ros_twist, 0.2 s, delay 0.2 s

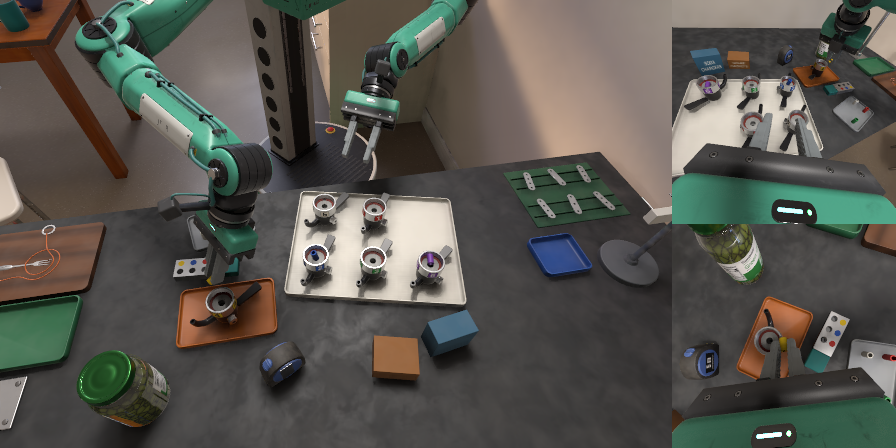R 530 -755 99, -5 -46 -88, -99 11 0, 11. L 552 -400 149, 31 -81 -50, -93 -37 1, 34. Camera 902 -853 655, -41 46 -79, 74 67 0

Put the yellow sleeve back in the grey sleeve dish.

right_twist: {linear: {x: -0.071, y: 0.056, z: -0.006}, angular: {x: 0.68, y: -0.09, z: -0.02}}
right_gripper: {position: 0.000}
left_twist: {linear: {x: 0.000, y: 0.000, z: 0.000}, angular: {x: 0.00, y: 0.00, z: 0.00}}
left_gripper: {position: 0.034}
